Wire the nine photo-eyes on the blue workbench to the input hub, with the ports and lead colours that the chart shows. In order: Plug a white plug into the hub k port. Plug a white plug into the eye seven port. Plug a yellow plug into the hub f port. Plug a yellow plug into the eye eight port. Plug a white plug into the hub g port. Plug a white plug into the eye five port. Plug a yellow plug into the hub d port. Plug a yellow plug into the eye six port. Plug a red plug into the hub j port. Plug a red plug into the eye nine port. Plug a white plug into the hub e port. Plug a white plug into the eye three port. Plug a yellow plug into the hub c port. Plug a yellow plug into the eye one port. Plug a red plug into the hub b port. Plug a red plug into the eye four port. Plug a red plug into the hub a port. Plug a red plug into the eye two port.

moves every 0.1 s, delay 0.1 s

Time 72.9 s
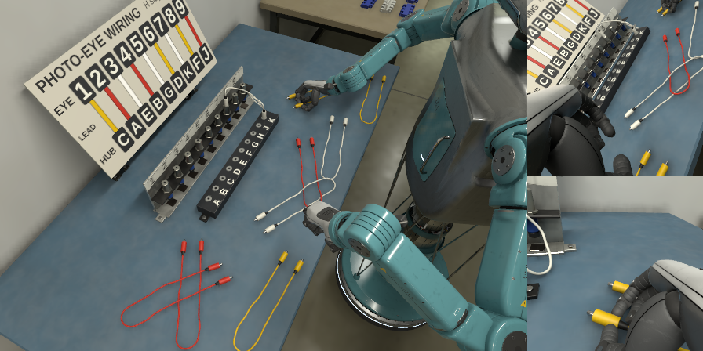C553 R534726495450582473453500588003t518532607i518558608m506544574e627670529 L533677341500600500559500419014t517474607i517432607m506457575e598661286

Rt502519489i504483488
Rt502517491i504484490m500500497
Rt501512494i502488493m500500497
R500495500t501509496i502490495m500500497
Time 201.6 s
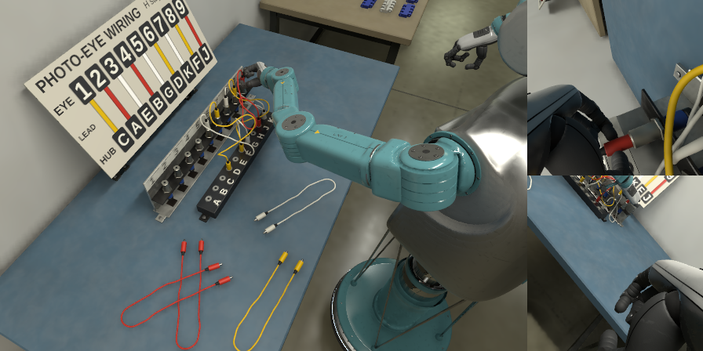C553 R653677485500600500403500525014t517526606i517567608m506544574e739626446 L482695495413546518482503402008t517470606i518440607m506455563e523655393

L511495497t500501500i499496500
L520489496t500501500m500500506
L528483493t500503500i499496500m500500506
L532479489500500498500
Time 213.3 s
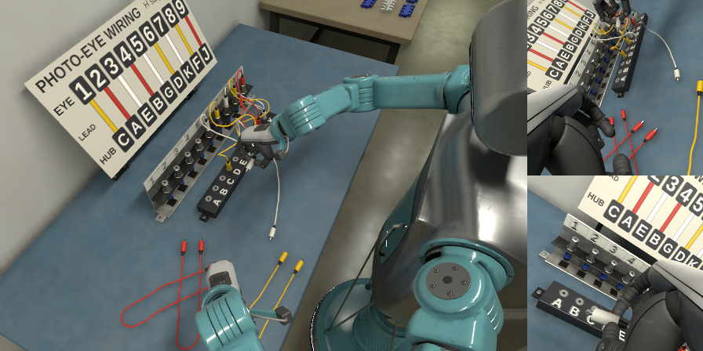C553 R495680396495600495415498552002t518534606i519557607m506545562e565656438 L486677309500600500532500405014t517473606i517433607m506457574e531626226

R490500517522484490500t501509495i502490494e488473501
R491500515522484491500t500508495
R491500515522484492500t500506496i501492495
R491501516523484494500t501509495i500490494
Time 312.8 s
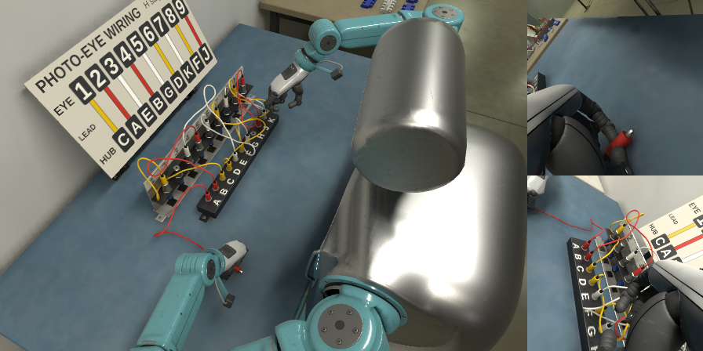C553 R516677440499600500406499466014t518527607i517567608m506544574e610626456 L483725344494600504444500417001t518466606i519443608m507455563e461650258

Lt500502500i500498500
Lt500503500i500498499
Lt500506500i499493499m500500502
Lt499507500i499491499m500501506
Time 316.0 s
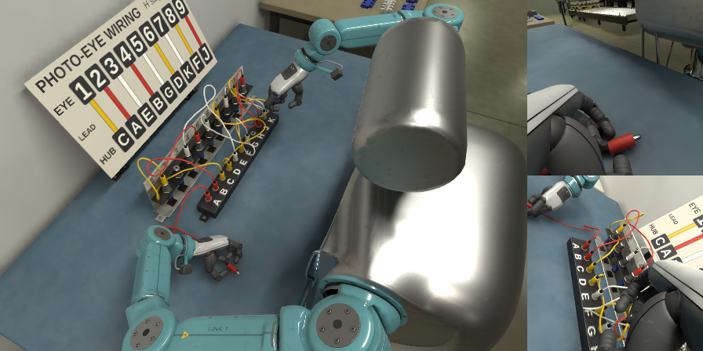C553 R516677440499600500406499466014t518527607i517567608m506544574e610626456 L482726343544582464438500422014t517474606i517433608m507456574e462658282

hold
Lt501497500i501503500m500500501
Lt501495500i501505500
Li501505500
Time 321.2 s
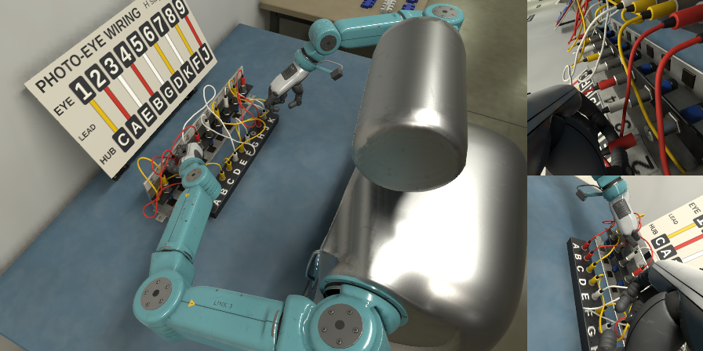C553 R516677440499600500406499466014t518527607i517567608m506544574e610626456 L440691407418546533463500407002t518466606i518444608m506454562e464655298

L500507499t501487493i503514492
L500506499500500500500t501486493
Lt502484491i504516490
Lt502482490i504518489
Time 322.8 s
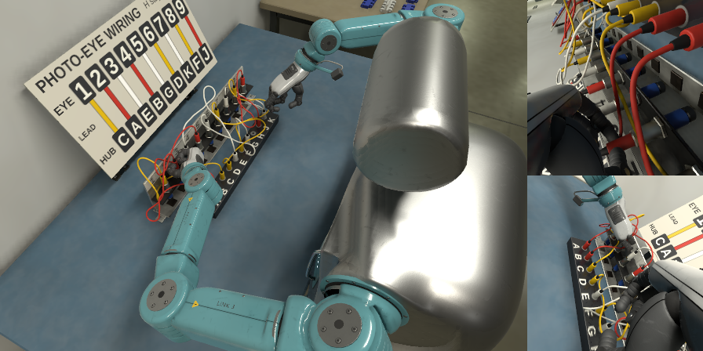C553 R517677439499600500406499466014t518527607i517567608m506544574e610626456 L440695407417545534463500407001t516465606i518443608m506454562e465658298

hold
L499508498
L499506499
L499504499
L500502499
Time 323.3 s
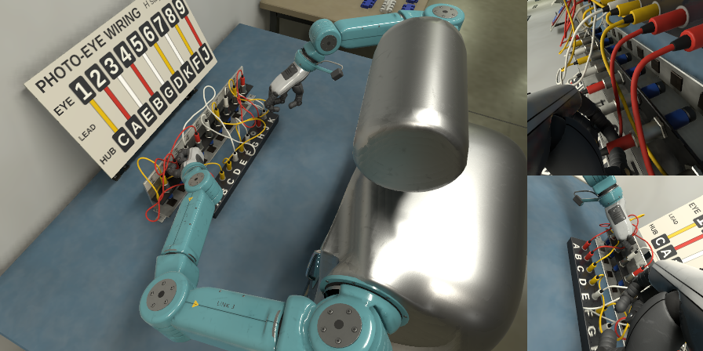C553 R516677439499600500406499466014t518527607i517567608m506544574e610626456 L440695407417546533463500407001t517465606i518443608m506454562e465658298

hold
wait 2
L500500500
hold
hold
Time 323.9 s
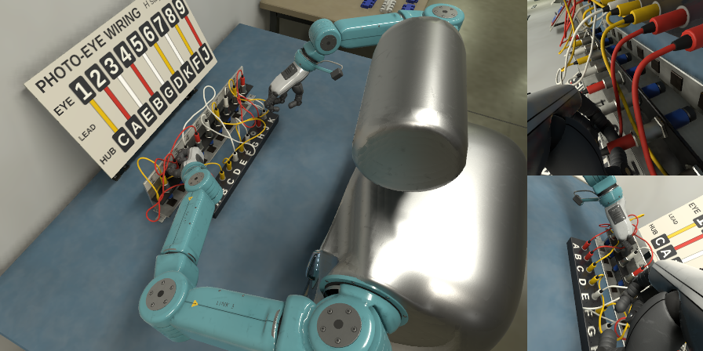C553 R516677440499600500406499466014t518527607i517567608m506544574e610626456 L440695407417546533463500407001t517465606i518443608m506454562e465658298

hold
Li505520486m500501501
Lt502487493i503512492m500502504
Lt501497499i501501498m500501506
Lt500503501i499495500m500501508
Li499494500
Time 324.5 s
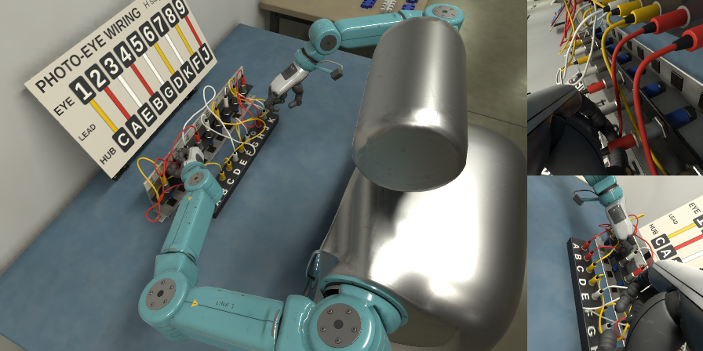C553 R516677440499600500406499466014t518527607i517567608m506544574e610626456 L440695407417546533463500407003t518466607i518441608m507456568e465657298

Lt500503500i499495500m500500503
Lm500500502
Lt500500499i500500499m500500502
R502499502t499498500i499502500 L501499499m500500502
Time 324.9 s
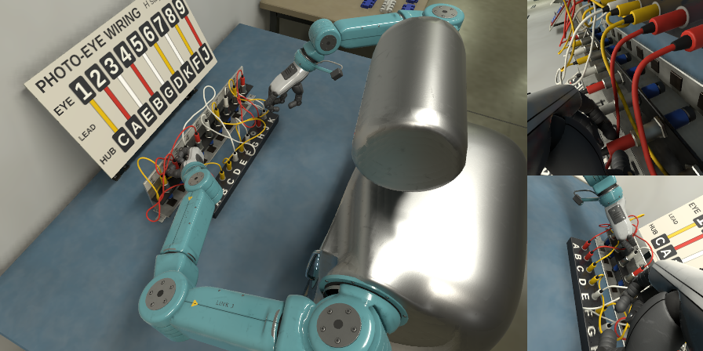C553 R516677440499600500406499466014t518527607i517567608m506544574e610626456 L440695407417546533463500407007t518469607i518437608m507457572e465657298

R507495507 L505499498m500500502
R514488513t499496500i499504500 L511496495t500502500i500498500
R522482520t498491501i499508500 L520489492
R524479523t500496500i500503500 L526482488t500504500i500496500
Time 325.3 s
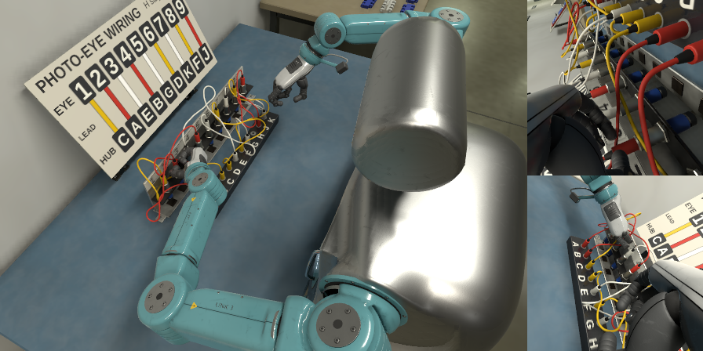C553 R521673444499600500406499466019t516523607i517571608m506544574e613627455 L444693405417546533463500407008t518470606i518436607m507457574e465658297

R520483518t499494500i499506500 L530478484499500498500
R512489512500500499500t499491508i499510509 L530479479497499493500t499503500i499497500
R505495506 L524485470494498485500
L518491462491498478500t499503500i499497500e487478476
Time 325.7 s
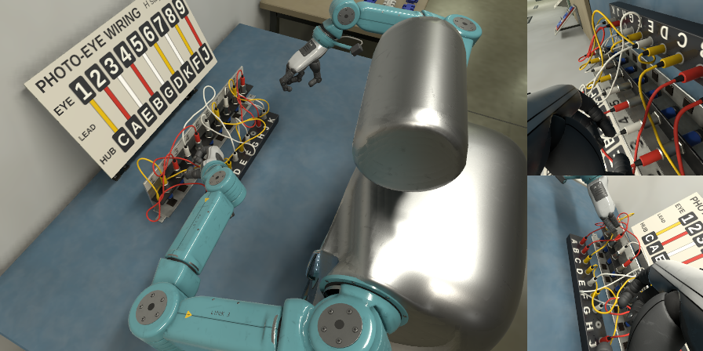C553 R528667451499600500406499466037t515512613i515584616m506544574e620631451 L458685395423556530464500407014t517474606i517432607m507457574e462654290

Rt500498502 L514493456490497475500t500503500e487476470
L513495452490497473500t500505500i500496500e490479465
L513496450490497473500t500505500i500496500
L513497449490497473500i500496500
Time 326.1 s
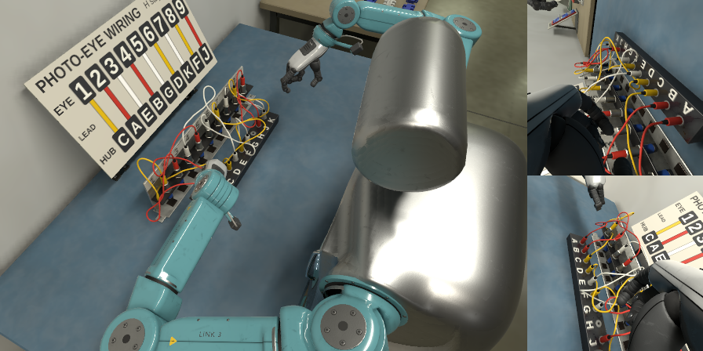C553 R528667451500600500406500466039t515510615i515585617m506544574e620631452 L465683374449584517467500406021t517479606i517428607m507457574e457645276

L512497449491497473500t499505501i499495500
L512497450492497473500
L512497450492497475500t499507505i499493506
L512498455493498478500t499504502i499497502
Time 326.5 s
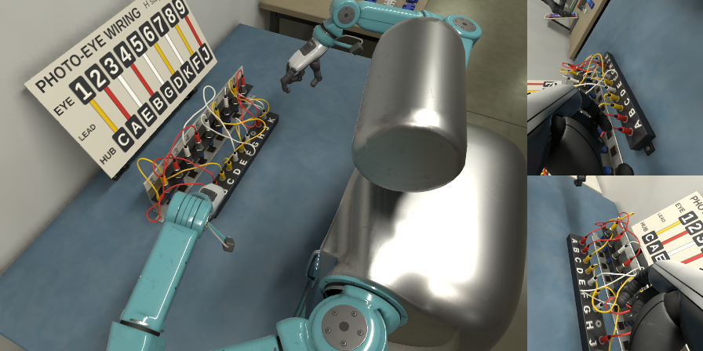C553 R528667451500600500406500466039t515510615i515585617m506544574e620631452 L472683352483598505471500404030t516484608i516422609m507457574e459641257

L509499466495499484500t499506507i499494507
L505499478497499489500
L502500490
Lt500501502
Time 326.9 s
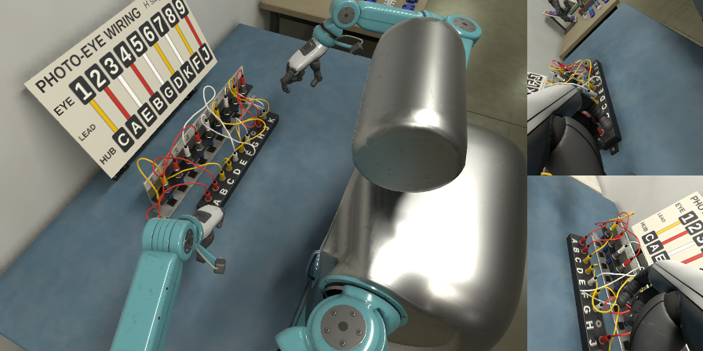C553 R528667451500600500406500466039t515510615i515585617m506544574e620631452 L475682341500600500472500404039t515490615i515415616m507457574e462640247

Lt500501501
hold
hold
hold
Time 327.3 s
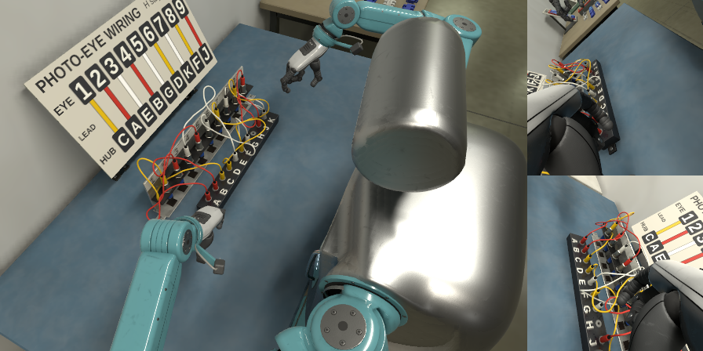C553 R528667451500600500406500466039t515510615i515585617m506544574e620631452 L475682341500600500472500404040t515491616i515415616m507457574e462640248

hold
hold
hold
hold
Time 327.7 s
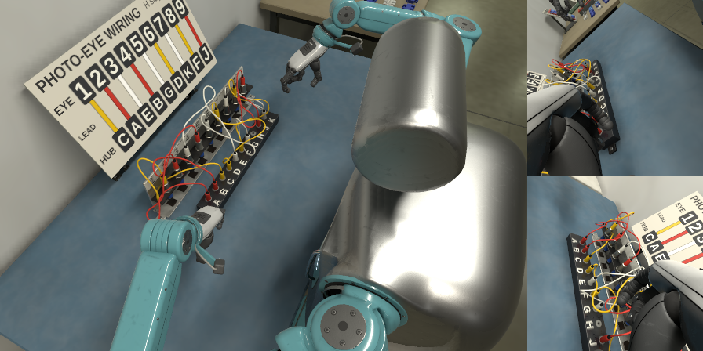C553 R528667451500600500406500466039t515510615i515585617m506544574e620631452 L475682341500600500472500404040t515491616i515415616m507457574e462640248

done
